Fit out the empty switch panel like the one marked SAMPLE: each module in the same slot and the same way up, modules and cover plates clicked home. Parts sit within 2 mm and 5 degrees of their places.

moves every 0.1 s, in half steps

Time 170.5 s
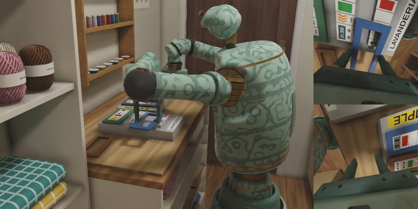C518 R518612609500600500405500530052e543564677 L489615539500600499594500466079e484560470

L558508588502496501500
L548508575502496501500
L533506554
L521504533
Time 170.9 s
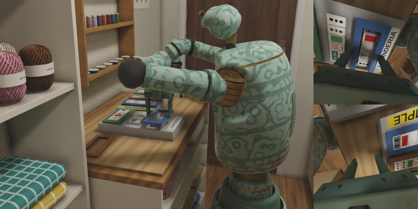C518 R518612609500600500405500530052e543564677 L500617557499600499595501469079e479556489

L511502514
hold
hold
hold
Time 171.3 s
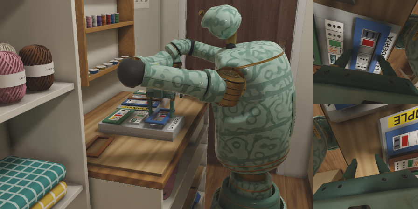C518 R518612609500600500405500530052e543564677 L502617559500600500595500469079e479556491

L501502498509498510500
L502504496516498522500
L504508495515500520500
L503508499
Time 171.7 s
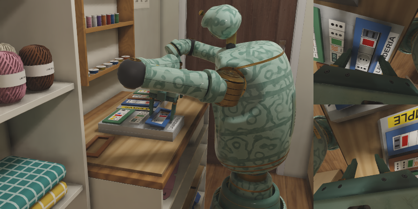C518 R518612609500600500405500530052e543564677 L502619558488599509594514470079e479557488

L498506504
L496502505
L498502504499500497500
L499504502496500494500
